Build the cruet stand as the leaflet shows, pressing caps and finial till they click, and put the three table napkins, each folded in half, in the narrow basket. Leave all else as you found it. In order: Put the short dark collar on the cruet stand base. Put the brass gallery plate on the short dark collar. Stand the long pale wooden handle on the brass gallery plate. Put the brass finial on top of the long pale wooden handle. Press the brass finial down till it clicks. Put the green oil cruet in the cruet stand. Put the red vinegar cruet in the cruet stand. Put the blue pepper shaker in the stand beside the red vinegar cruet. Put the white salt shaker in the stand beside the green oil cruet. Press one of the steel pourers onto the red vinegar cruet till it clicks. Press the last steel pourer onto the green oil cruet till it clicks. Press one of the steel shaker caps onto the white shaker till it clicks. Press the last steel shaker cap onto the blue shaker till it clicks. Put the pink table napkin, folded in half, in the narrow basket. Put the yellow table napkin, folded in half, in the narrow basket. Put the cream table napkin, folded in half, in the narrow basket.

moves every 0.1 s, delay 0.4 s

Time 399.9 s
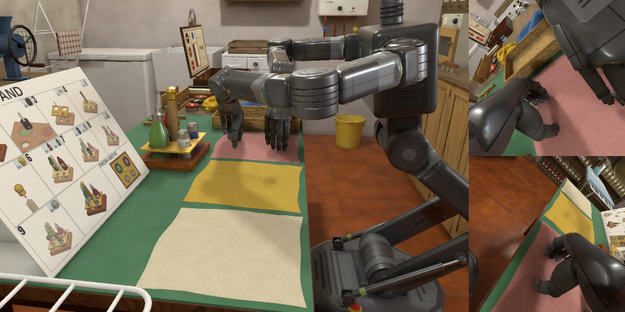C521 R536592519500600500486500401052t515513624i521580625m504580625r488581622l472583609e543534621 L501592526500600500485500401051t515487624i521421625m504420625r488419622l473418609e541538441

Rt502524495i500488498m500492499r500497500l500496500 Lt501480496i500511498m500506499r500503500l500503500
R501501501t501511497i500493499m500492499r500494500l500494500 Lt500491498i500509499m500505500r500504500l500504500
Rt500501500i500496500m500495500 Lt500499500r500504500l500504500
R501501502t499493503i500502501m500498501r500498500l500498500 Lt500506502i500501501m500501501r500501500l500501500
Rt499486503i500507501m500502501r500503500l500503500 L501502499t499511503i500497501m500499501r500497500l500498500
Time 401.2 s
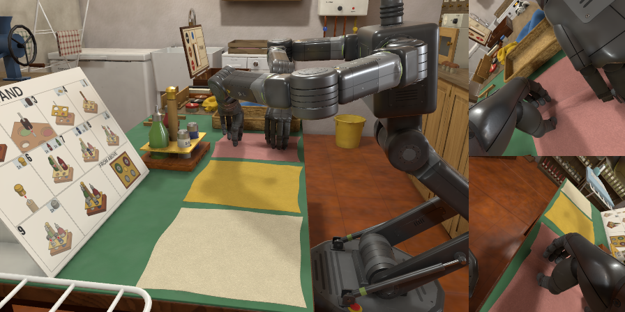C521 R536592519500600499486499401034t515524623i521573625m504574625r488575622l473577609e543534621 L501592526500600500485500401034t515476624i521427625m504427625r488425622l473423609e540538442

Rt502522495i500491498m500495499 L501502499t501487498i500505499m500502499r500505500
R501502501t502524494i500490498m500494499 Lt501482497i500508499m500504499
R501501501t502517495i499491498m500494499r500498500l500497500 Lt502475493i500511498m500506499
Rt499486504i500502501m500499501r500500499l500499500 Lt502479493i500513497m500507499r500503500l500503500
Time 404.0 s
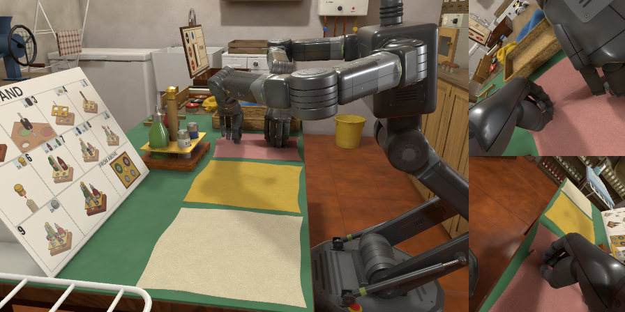C521 R536592519500600500486500401003t516543620i521559623m504563624r488561622l472563609e543534621 L500592526500600500485500401001t516455620i521442623m504436624r488438622l473437609e540538442

Rt500495502r500498500 Lt499505502r500501500l500501500
Ri500502501l501499500 Lt500504502r500501500
Rt500496501r500501500l500501500 Lt500504502i500498501m500499501r500499500l500499500
Rt499494502m500499501r500503500l500503500 Lt500505502i500497501m500501501r500497500l500497500
Rt500500501i500501500m500500501r500499500l500499500 Lt500500501i500499501m500499501r500501500l500501500
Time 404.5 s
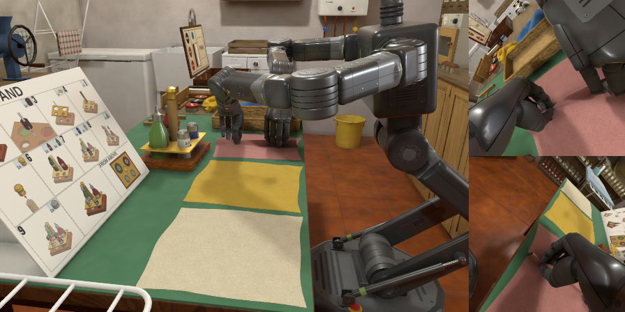C521 R536592519500600499486499401003t516541622i521558624m504560624r488558622l472560609e543534621 L501592526500600500485500401002t516458622i521443624m504439624r488442622l473440609e541538441

Rt501507498i500498499m500499500 L501503500t501494498i500502500m500501500
Rt501511496i500495498m500498499l500497500 Lt501491497i500504499m500502499r500504500l500503500
Rt501512496i500494499m500497499l500498500 Lt501491496m500503499l500502500
Rt502516493i500491497m501495499r500499500 Lt501490496i500506498m500503499
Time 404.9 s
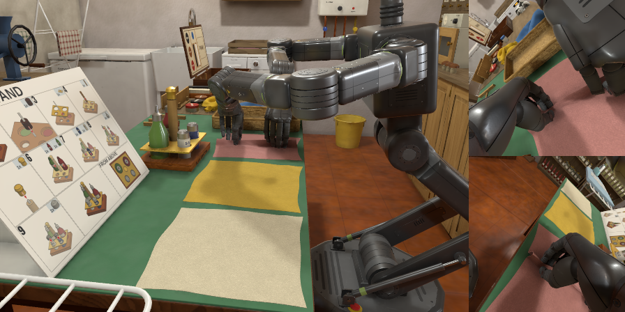C521 R536592519500600499486499401006t515538623i521558624m504560624r488559622l472561609e543534621 L501592526500600500485500401005t515461623i521443624m504439624r488441622l472439609e541538441

Rt502518492i499490497m501495499 Lt502486494i500508497m500503499
Rt502520491i499489496m500495498r500499500l500499500 Lt502482492i499511496m500504499
Rm500495498r500499500 Lt502481491
Rt502520490i500488496r500499500l500499500 Lt502481491i499512496r500501500l500501500
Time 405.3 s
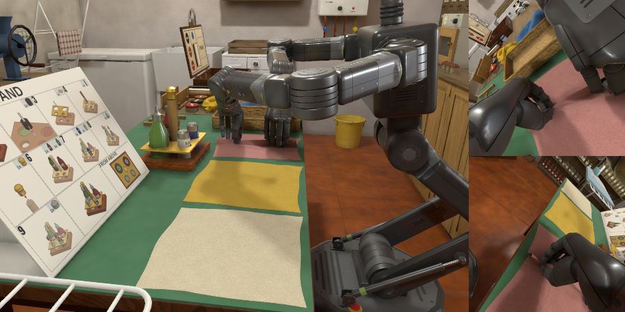C521 R536592519500600499486499401000t516543622i521557624m504558624r488556622l472558609e543535621 L500592526500600500485500401000t516457622i521443624m504442624r488444622l472442609e540538442

Rt503521490m501494498r500498500 Lt503480490m500502499
Rl500499500 Li500513495m500503499
Rt502521490 Lr500501500l500501500
R502502502i499487495
hold
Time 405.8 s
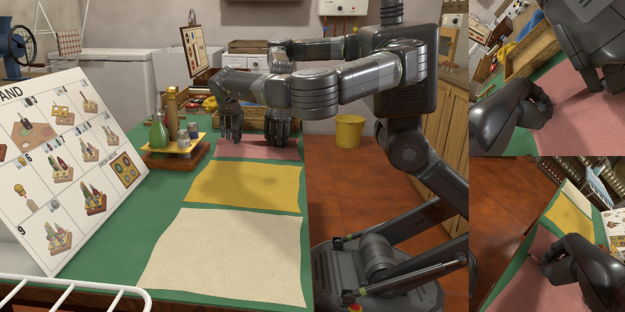C521 R536592519500600499486499401000t516543622i521557624m504558624r488555622l472557609e543534621 L501592526500600500485500401000t515456622i520443624m504445623r488445622l472443609e540538442

Rl501499500
R502502501i498487495
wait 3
R501500501 L502500499
R501497501 L502498499
R501492501 L502492500
R502487501i500486495 L501487501t503481491
R502483501 L501483501
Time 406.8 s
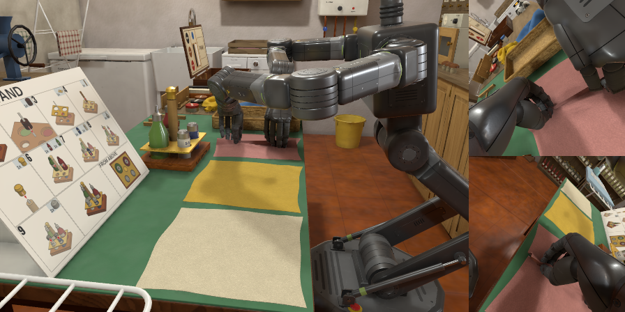C521 R536592519500600499486499401000t516543622i520557624m505557624r488554622l473555609e543534621 L500592526500600500485500401000t516455622i521444624m504445623r488446622l472444609e540538442

R502483501t502521490 L501482501
R501482500m500494498r500499500 L501482501t503481491i498514495m500503499r500501500l500501500
R501482500 L501482501
R501483501t502522489 L501482501
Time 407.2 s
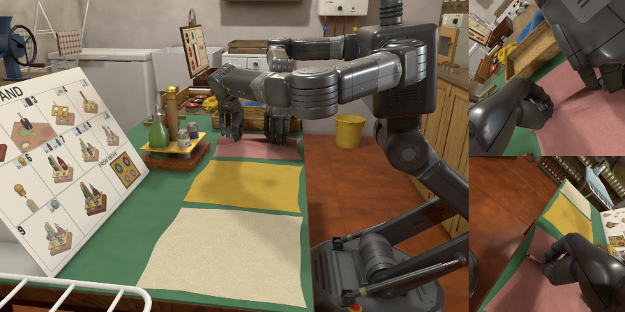C521 R535589519500600500486500401000t516544622i520557625m505557624r488554622l473555609e543533621 L501589525500600500485500401000t515455621i522443624m504445623r488446622l472444609e541537441

R501482501m500494497l500499500 L501482501t503480490m500504498r500501500
R501482501 L501482501i499515494
R501482500 L501482502
R501482500 L501482501e499490501
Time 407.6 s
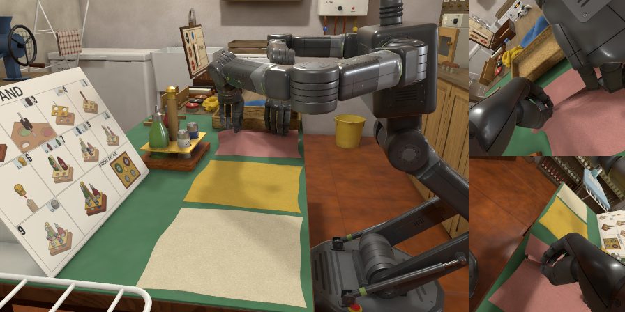C521 R536582519500600500486500401000t516543623i521557625m505557625r488553622l473555609e543529621 L501582525500600500485500401000t515454622i521443625m504445623r488447622l472445609e540534441

R502483501 L500482501
R501482501e501487500 L500482501
R501482500e501486500 L501482501
R502482500e500492497 L501483500
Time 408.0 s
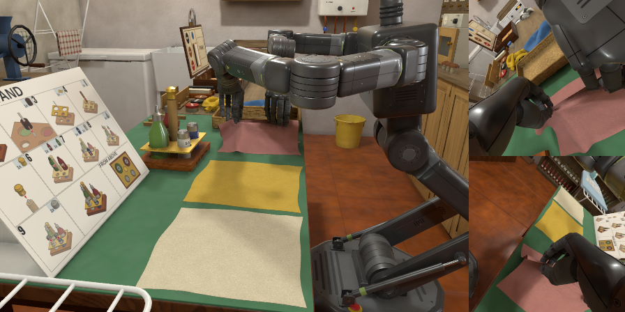C521 R536574519500600500486500401000t516543623i521557625m504556624r488553622l473554609e543525621 L501574526500600500485500401000t515454622i520443625m504446623r488448622l472445609e540531441

R502482500e500494498 L501482501
R501482501e501491499 L501482501
R501482501 L501482501
R502483501 L501483501
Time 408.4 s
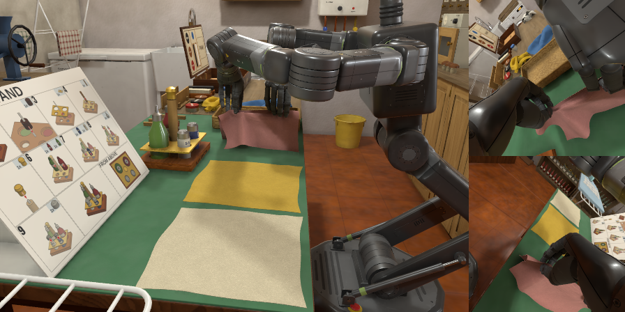C521 R535567519500600500486500401000t516543623i521557625m504556624r488553622l473554609e543520621 L501567526500600500485500401000t515454622i520443625m503446623r488448622l472445609e540528442

R501486501 L501486501
R501489500 L501489501
R501492500i499486494 L501492501
hold
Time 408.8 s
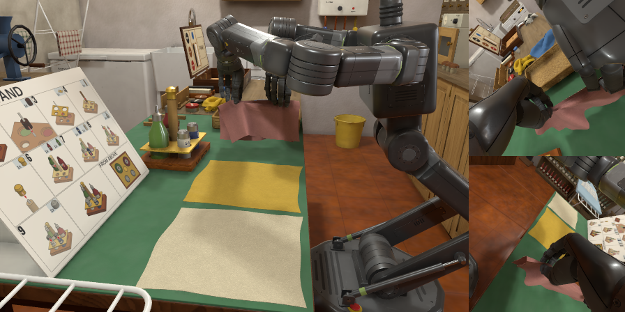C521 R536559519500600500486500401000t516543623i521557625m504556624r488553622l473554609e543516621 L501559526500600500485500401000t515454622i520443625m503446623r488448622l472445609e540525442

hold
hold
hold
hold
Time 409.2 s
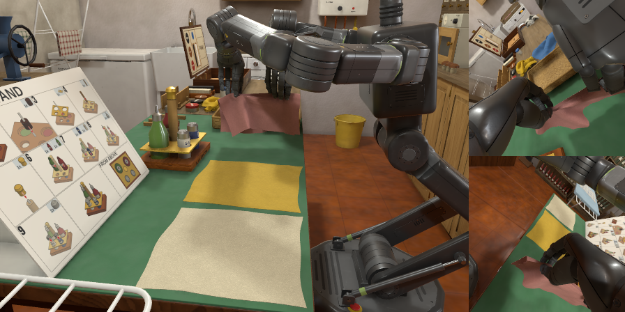C521 R536554519500600500486500401000t516543623i522557625m504556624r488553622l473554609e544514621 L501555526500600500485500401000t515454622i520443625m503446623r488448622l472445609e539523443

hold
hold
hold
hold
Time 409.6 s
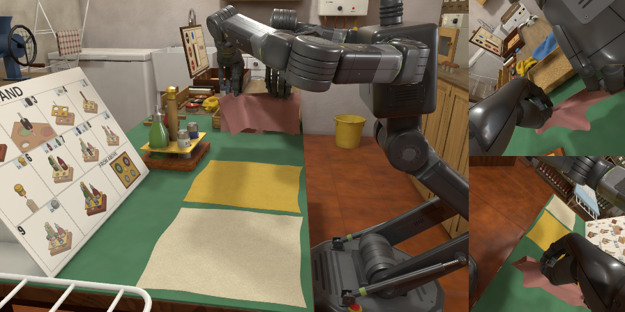C521 R536554519500600500486500401000t517543623i522557625m504556624r488553622l473554609e544514621 L501555526500600500485500401000t515454622i520443625m503446623r488448622l472445609e539523443

hold
hold
hold
hold
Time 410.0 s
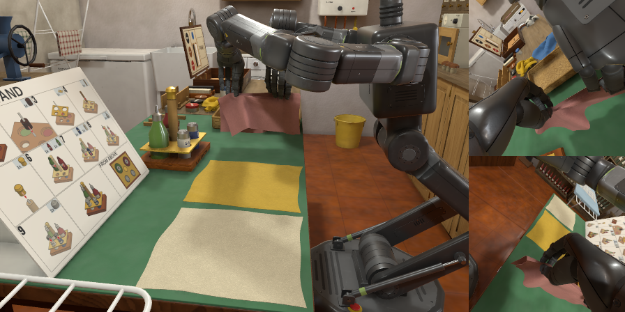C521 R536554519500600500486500401000t517543623i522557625m504556624r488553622l473554609e544514621 L501555526500600500485500401000t515454622i520443625m503446623r488448622l472445609e539523443

hold
R501499503 L501499503
R501499506 L500499506
R501500510 L500500509
R501500513 L501500512
R501500515 L500500515500499501500
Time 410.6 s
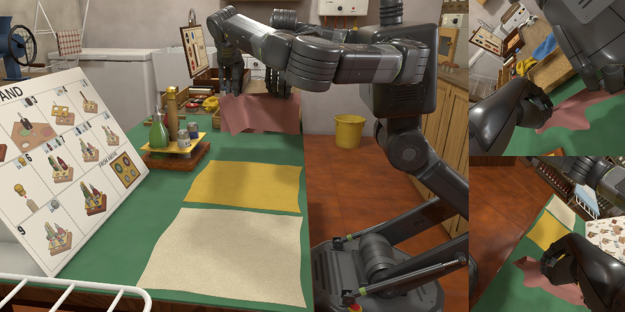C521 R536554519500600500486500401000t517543623i522557625m504556624r488553622l473554609e544514621 L501555526500600500485500401000t515454622i520443625m503446623r488448622l472445609e539523443

R501501516 L500501516
R501501517 L500501517
R501501517 L500500517e494496511
R501500516 L500500516
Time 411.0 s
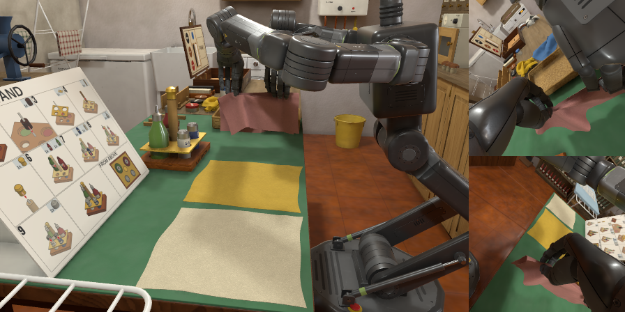C521 R535555524500600500486500401000t517543623i522557625m504556624r488553622l473554609e545515624 L501555530500600500485500401000t515454622i520443625m503446623r488448622l472445609e538523445

R501500516 L501501516500500500500m501503499
R501501517 L500501517
R501501517e507501515 L500501517
R501501517 L500501516
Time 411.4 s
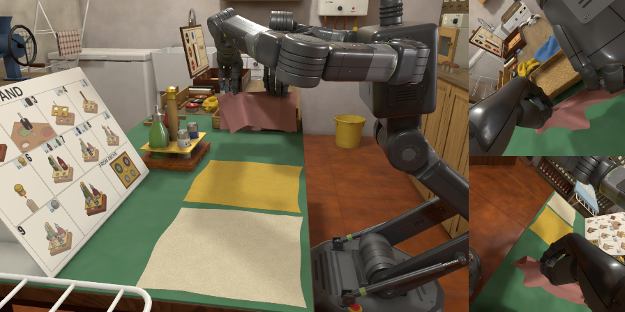C521 R535556531500600500486500401000t517543623i522557625m504556624r488553622l473554609e547517631 L500556537500600500486500401000t515455622i520443625m503446623r488448622l472445609e535522450

R502501517 L500501516
R501501516 L501501516
R501502516 L501502516
R502503516 L501503516
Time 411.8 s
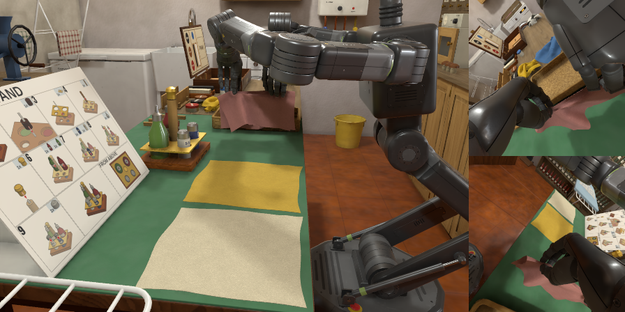C521 R535557538500600500486500401000t517543623i522557625m504556624r488553622l473554609e549518637 L500557544500600500486500401000t515455622i520443625m504445624r488448622l472445609e532522455

R502504516 L501504515e496499512
R503504515 L502504515e496500512
R503505515 L502504515e497499511
R503505515 L502505515e496500513
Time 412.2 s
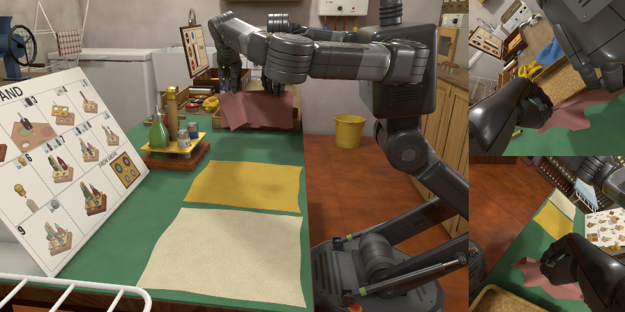C521 R535558545500600500486500401000t517543623i522557625m504556624r488553622l473554609e552520643 L499558551500600500486500401000t515455622i520443625m504445624r488448622l472445609e530522460

R503505515 L502504515
R503505515 L502506515
R502505515 L502505514
R503506515 L502506514
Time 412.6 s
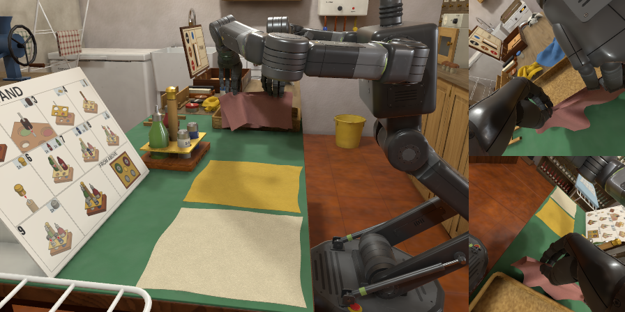C521 R535560552500600500486500401000t517543623i522557625m504556624r488553622l473554609e556522649 L500560557500600500486500401000t515455622i520443625m504445624r488448622l472445609e528522465

R503506514 L502506514
R503507513 L503507514
R503507513 L502507513
R503508513 L503508512
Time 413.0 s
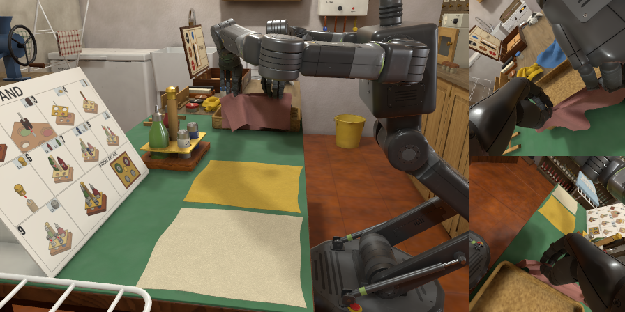C521 R535563558500600500486500401000t517543623i522557625m504556624r488553622l473554609e560525655 L500563564500600500486500401000t515455622i520443625m504445624r488448622l472445609e526523470

R503508513e511502510 L503508512
R504508512 L503508513
R503508512 L502508512
R503509513 L502508512
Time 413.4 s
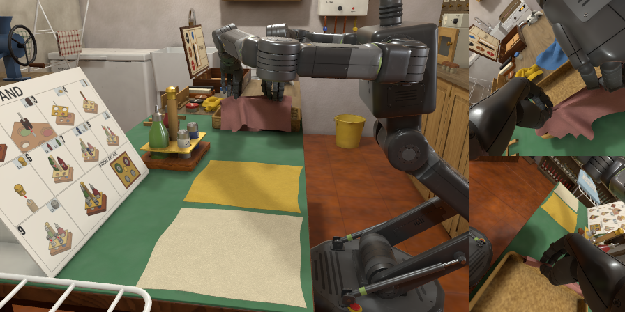C521 R536566564500600500486500401000t517543623i522557625m504556624r488553622l473554609e565527660 L501567570500600500486500401000t515455622i520443625m504445624r488448622l472445609e525525475

R504509513 L502509512
R504508512 L503508512
R503508512 L503508512e499501512
R503508512 L503508512
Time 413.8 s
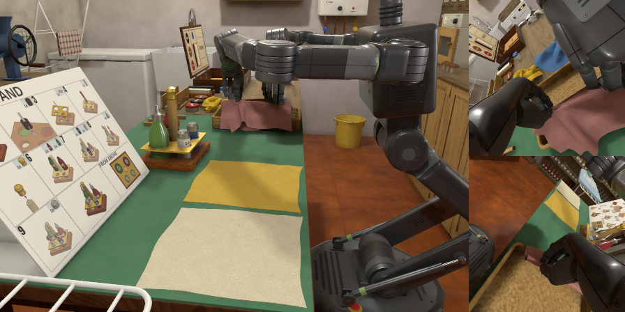C521 R537570570500600500486500401000t517543623i522557625m504557624r488553622l473554609e570529664 L502571576500600500486500401000t515455622i520443625m504445624r488448622l472445609e524526480

R503508513 L502508512
R503508512 L502508512
R504509512 L503508512
R504509512 L503508512
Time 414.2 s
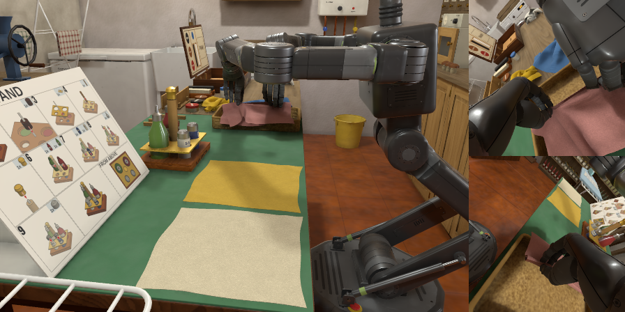C521 R538575576500600500486500401000t517543623i522557625m504557624r488553622l473554609e575531668 L503575581500600499486499401000t515455622i520443625m504445624r488448622l472445609e524528485

R504509512 L502509512
R503509511 L502509511
R503508511 L502509510
R503508510 L502508510
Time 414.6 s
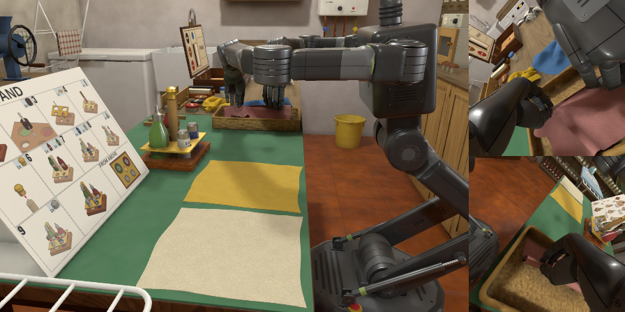C521 R539579582500600500486500401000t517543623i522557625m504557624r488553622l473554609e580534671 L504579587500600499486499401000t515455622i520443625m504445624r488448622l472445609e524530490

R503507509 L502507509
R502505506 L502504506
R502502503 L501502503
R501500501
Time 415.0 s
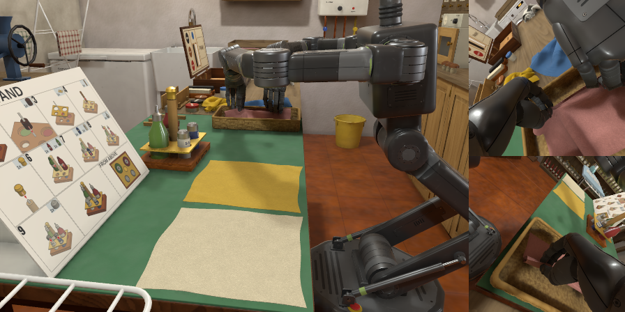C521 R540583588500600500486500401000t517543623i522557625m504557624r488553622l473554609e585535674 L504583593500600500486500401000t515455622i520443625m504445624r488448622l472445609e524532496

L500499500
hold
hold
R500499499 L501499499
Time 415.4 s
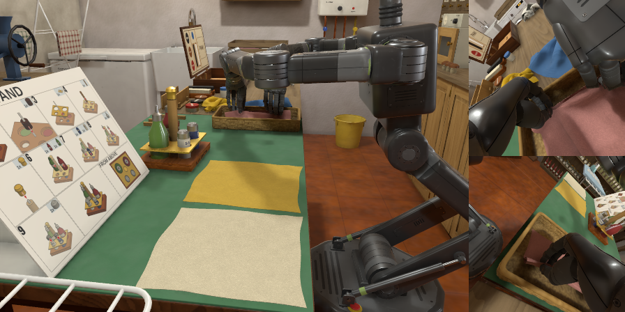C521 R540585590500600500486500401000t517543623i522557625m504557624r488553622l473554609e588536675 L505585595500600500486500401000t515455622i520443625m504445624r488448622l472445609e524534499

Rt502522490i498486495 L502499498
Rt501514494i498491497m500498499r500503500l499504500 Lt503488494i500509496m500500499r500497500l500497500
Rt499498499i499501499m500504500r500509500l499509500 Lt501504500i500499499m500494501r500491500l500492500
Rt499486502i500507500m500508501r500511500l500508500 Lt500516502i500492500m500490501r500489500l500488500
Rt499484502i500509501m500508501r500509499l500508500 Lt500518503i500491501m500490502r500491500
Rr500505500l501507500 Lm500494501r500494500
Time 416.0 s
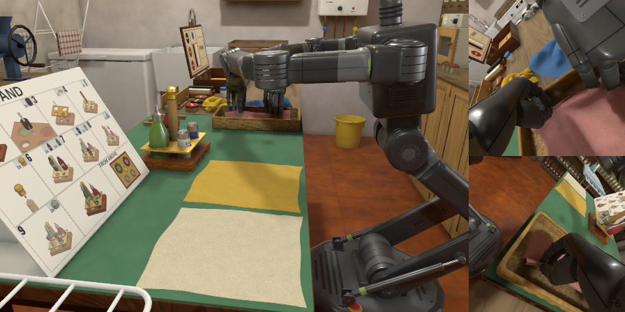C521 R540586591500600500486500401000t516543623i522557625m504557624r488553622l473554609e588536675 L505586595500600500486500401000t515455622i520443625m504445624r488448622l472445609e524534499

Rt500495500i500503500 Lt500506501i500498501
Rt500499500r500501500 Lt500501500
hold
hold
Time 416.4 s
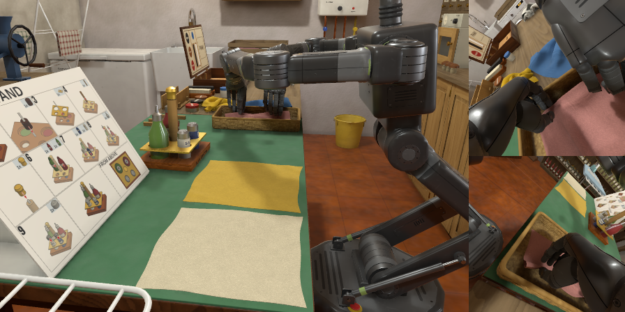C521 R540586590500600500486500401015t515533624i521563625m504563625r488563622l472563609e588536675 L505586595500600500486500401015t515467623i521437625m504436625r488437622l472434609e524534499

R500498499 L501498499
R500497499 L501496499
R501494499 L501494499
R501490499 L501490499
R501487499e499492500 L501486499e500490501
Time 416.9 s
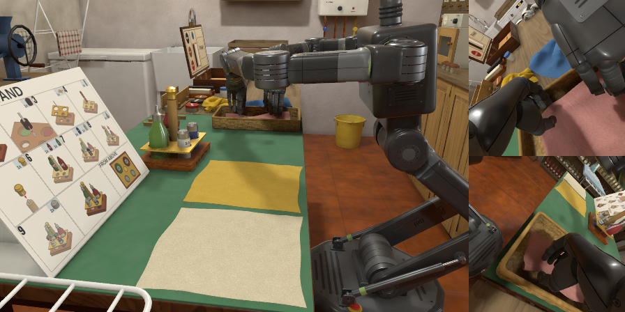C521 R540585590500600500486500401023t515528624i521566625m504566626r488566621l473568609e588536675 L505586595500600500486500401022t515472624i521435626m504434625r488434622l472433609e524534499

R501484498 L501484498
R501482497t500498500i500502500m500502500r500503500l500502500 L500483497t500502500i500498499m500498500r500497500l501497500
R500483496 L500483496
R500482495t500497500i500502500m500502500r500503500l500502500 L500482495t500502500i500497500m500498500
